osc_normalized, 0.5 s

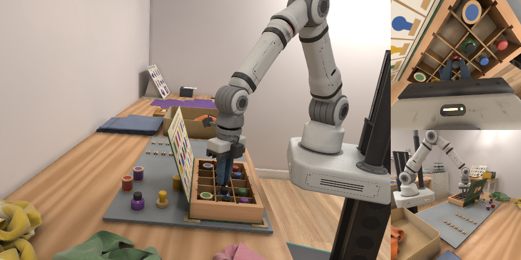R 374 410 58, 0 0 -100, -52 -86 0, 18. Camera 286 1101 402, 24 -93 -29, -96 -27 7

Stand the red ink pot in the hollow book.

[0.001, 0.000, 0.016, -0.001, 0.000, 0.000, 0.40]
